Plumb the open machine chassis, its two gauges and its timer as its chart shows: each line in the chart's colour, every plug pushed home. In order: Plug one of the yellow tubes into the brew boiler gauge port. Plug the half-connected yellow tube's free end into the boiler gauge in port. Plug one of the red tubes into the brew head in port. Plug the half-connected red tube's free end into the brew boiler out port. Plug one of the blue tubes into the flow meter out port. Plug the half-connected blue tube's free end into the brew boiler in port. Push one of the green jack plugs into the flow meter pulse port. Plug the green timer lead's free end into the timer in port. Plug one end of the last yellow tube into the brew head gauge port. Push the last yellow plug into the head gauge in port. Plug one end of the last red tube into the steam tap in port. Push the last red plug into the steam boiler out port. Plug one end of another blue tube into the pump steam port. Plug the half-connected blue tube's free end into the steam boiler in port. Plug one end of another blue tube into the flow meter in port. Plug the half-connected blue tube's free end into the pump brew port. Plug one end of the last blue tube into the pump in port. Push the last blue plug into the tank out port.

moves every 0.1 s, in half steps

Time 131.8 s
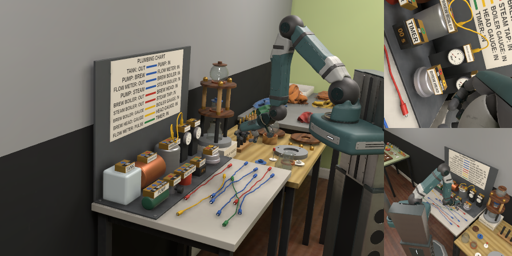C516 R570659759502587549404488526014t517527607i517567608m507544574e601527727

R475546520483518511500
R468560528477524515500
R461572534472530517500
R459578536469532518500
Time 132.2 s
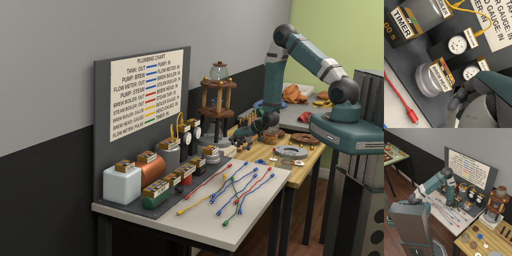C516 R564671764500594534411484543014t517527607i517567608m507544574e596537733

R463574531472528517500
R469566525480524514500
R481558516486516510500
R489552511492510505500
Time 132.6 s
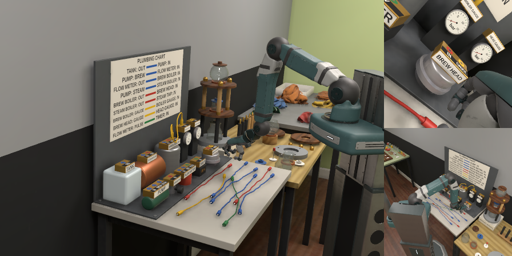C516 R558686769495598519422484560014t517527607i517567608m507544574e592550738

R496540505
R497528501
R501514498
hold
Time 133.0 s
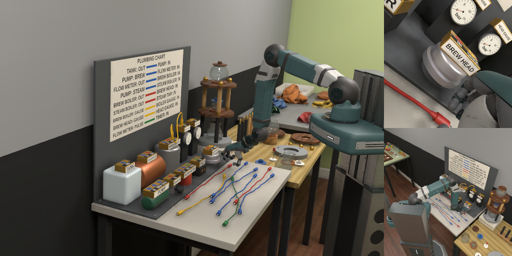C516 R557692770495598518423485562014t517527607i517567608m507544574e591557739

hold
R498498499
hold
hold
R497508503
